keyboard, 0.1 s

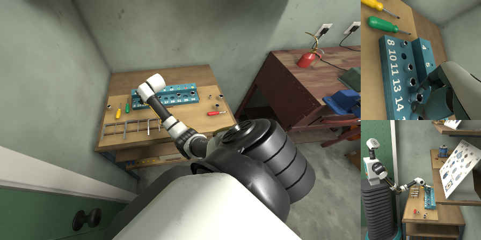R -169 593 578, 18 95 25, -81 0 59, 8, tips 15 30 124, 15 61 125, 7 45 63, -10 43 55, -22 41 51. Base. Head -43 55. Camera 658, 0 82 57, 100 0 0

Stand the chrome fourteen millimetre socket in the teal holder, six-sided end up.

> f2 x8
